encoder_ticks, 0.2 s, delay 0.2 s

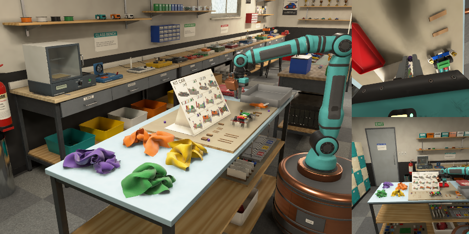R joints 15 -5 109 0 75 -56, 582 -142 117, 0 -1 -100, -66 75 0, 12. Base. Camera 1181 1577 618, -12 -93 -33, -99 13 0
2220,1994,3291,2043,2906,1410,12,0,0,2048

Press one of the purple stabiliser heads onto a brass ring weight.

2121,1983,3331,2049,2879,1507,0,0,0,2048
